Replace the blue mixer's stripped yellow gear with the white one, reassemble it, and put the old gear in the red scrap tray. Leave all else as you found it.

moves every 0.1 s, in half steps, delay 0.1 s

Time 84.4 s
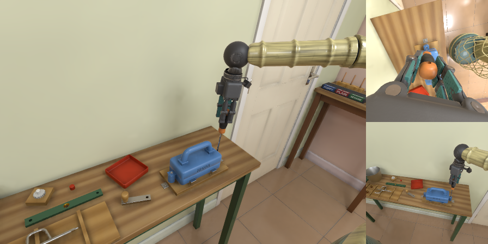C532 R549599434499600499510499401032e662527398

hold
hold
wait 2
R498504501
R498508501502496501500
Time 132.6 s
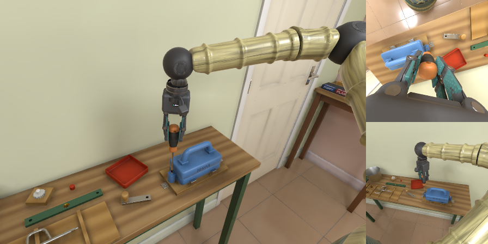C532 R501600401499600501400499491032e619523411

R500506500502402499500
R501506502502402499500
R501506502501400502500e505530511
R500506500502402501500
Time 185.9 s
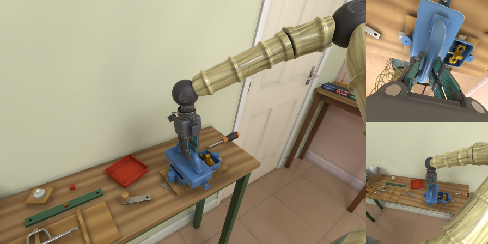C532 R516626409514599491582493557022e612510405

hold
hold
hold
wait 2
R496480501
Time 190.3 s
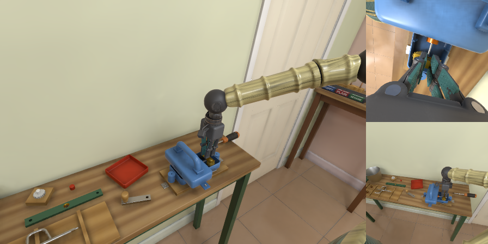C532 R537638427501600501444500583012e647536410

R523478506
R544488514
R571496521
R589502526e589542470
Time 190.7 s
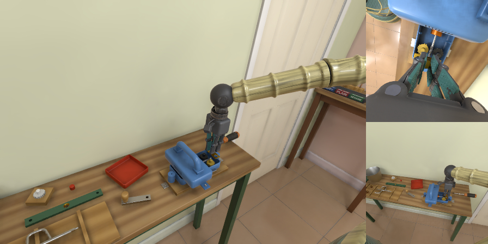C532 R544634429501600501444500583012e653537407

R596504528
R591508527
R573520522
R551538516
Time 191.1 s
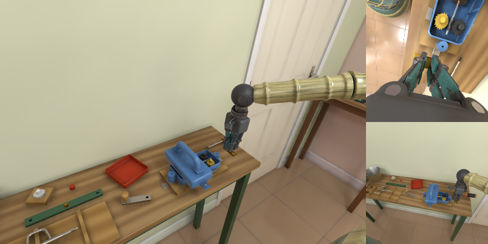C532 R564635435500600500444500583012e673547400

R528552509
R509556502e498522507
R499548498e494512508
R498536499e495504506
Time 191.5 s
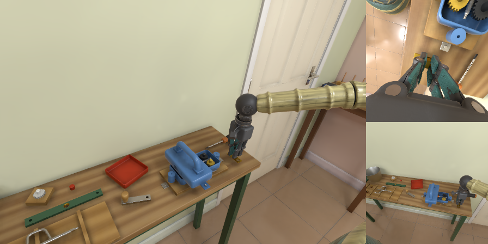C532 R569647436501600500444501583012e677553399

R498518499
hold
hold
hold
hold
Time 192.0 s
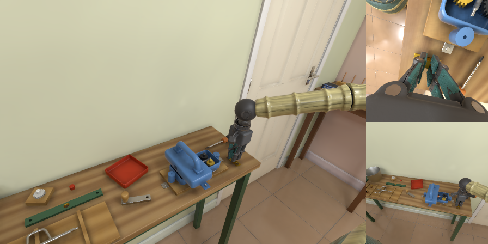C532 R569651436501600501444500583012e676553399

R499502498
R499504498
R499504498
R498504501
R498504501
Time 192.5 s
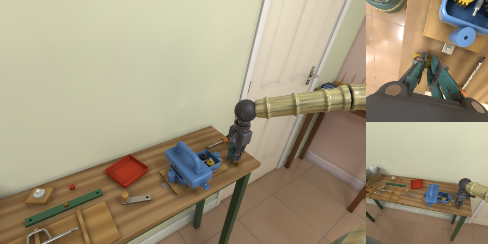C532 R569651436501600501444500583012e676553400

R499502498
R499498498
hold
hold
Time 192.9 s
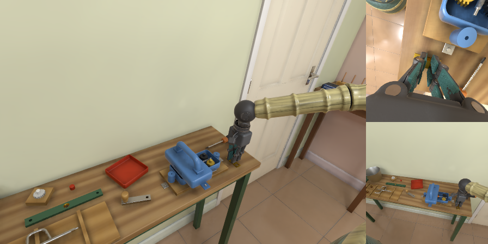C532 R569652436501600501444500583012e675553400

hold
hold
hold
R499500498500500500518
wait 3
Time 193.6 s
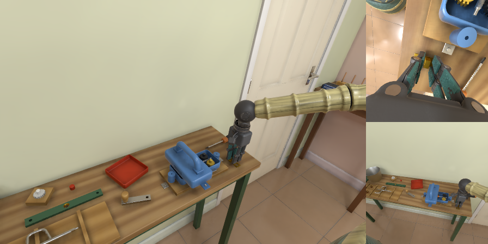C532 R569652436501600501444500583030e675553400

hold
hold
R500482500
R500462500
R498444499
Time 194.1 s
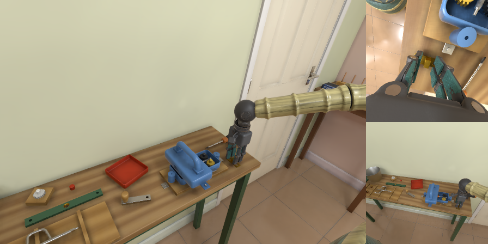C532 R569651436501600501444500583030e676553400

R494436495
R480438489
R461448480e478472509
R438466468e454462520
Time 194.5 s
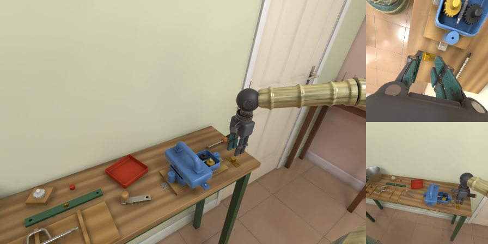C532 R568638435501600501444500583030e677550398

R423486458e433452528
R416494456e424454531
R416496456e421458529
R426500459e426466526
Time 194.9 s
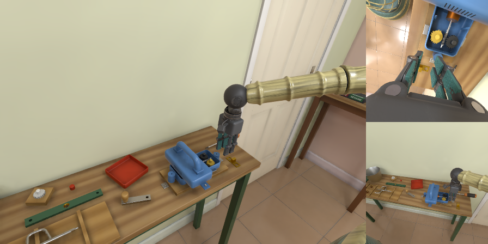C532 R552634428501600501444500583030e664540403

R438506466e439476520
R461514480e460490514
R485518492e484504509
R498512499
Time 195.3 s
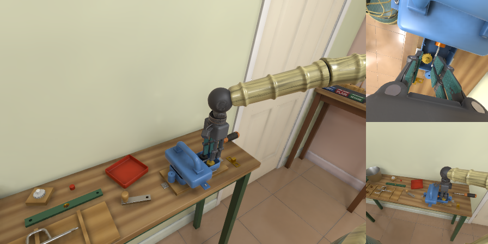C532 R539635421502600501444500583030e650535408

R500506500
hold
hold
R507504504500500500492
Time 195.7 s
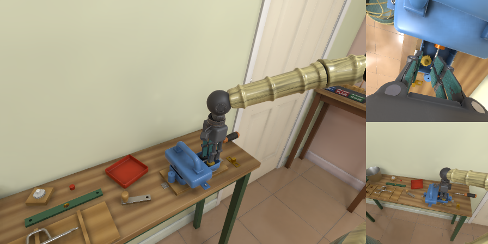C532 R539637421501600501444500583030e649536408

R518510511
R521516515
R521518515
R513520509
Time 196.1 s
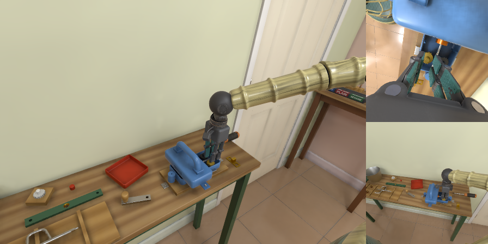C532 R542639423501600501444500583022e652537408

R507518502
hold
hold
R498498499501500502486
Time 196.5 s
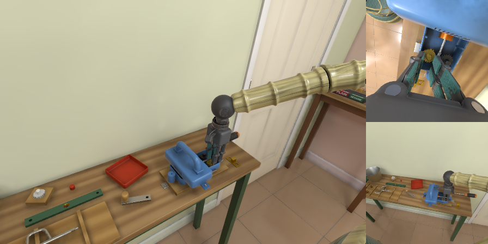C532 R544643424501600501444500583022e653539408

hold
R500500500
hold
hold
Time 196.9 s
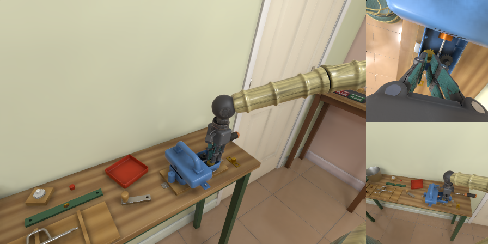C532 R544642424500600501444499583011e654539408

hold
R499488498
R499478498
R498470499e507498496
R498468501
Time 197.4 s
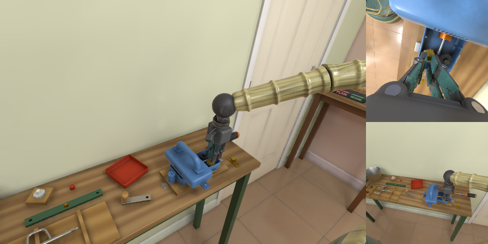C532 R544640424500600501444499583011e654538407

R495462510
R486458525
R472472554
R459490581e443490519
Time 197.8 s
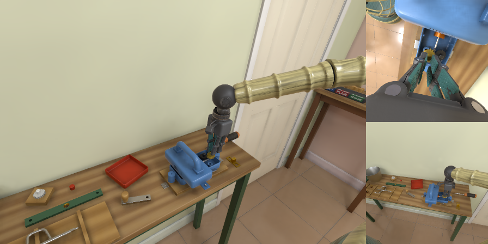C532 R543632427500600501444499583011e654536407

R450500594e434496524
R451502596502500499500e432500524
R452502593e431500522
R456506586e435506521
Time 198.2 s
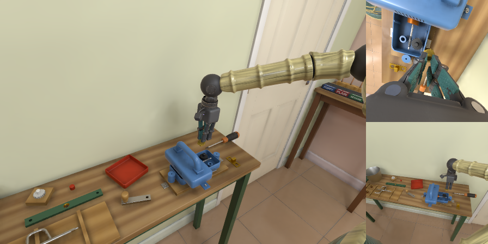C532 R533631446501600500444501583011e641535411

R467522564e451516519
R480540539
R492552517
R499554504
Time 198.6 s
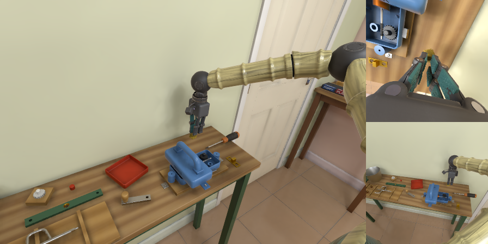C532 R526636460501600500444500583011e629537415

R499548498
R499536498
R501522498
hold
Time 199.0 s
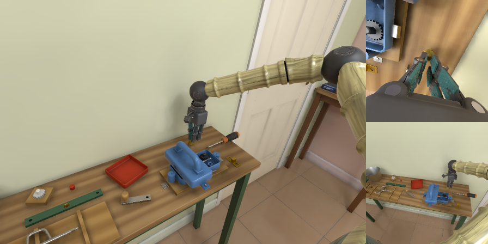C532 R525646461501600501443500583011e626540417

hold
hold
hold
R500502500
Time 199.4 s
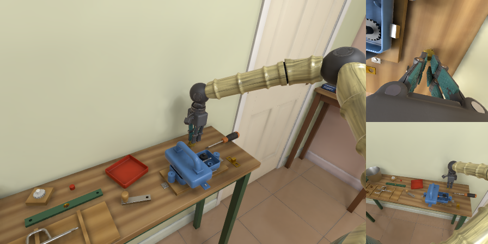C532 R526647461501600501444499583011e626541417

hold
R498504499
R498504499
R499504498
